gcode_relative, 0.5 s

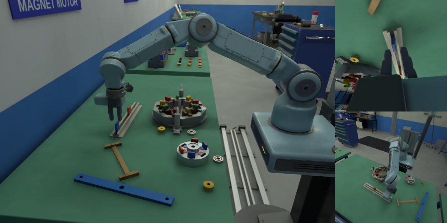R 718 103 75, 0 0 -100, 100 -7 0, 20. Base. Camera 450 920 498, 9 -90 -43, -99 -10 1

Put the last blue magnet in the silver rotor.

G91 G1 X-0.5 Y0.0 Z-11.2 A0.0 B0.0 C0.5 S20.3
